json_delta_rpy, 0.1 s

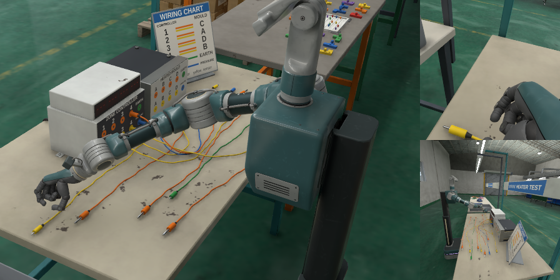R 673 137 898, 1 47 -88, 100 -4 -1, 11, tips 17 28 106, 17 66 108, 6 44 74, -10 41 66, -22 39 60. Base. Camera -223 1110 1948, 33 -78 -53, -90 -43 7

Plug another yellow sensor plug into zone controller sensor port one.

{"arm": {"position": {"x": 0.1, "y": 2.7, "z": -4.7}}}
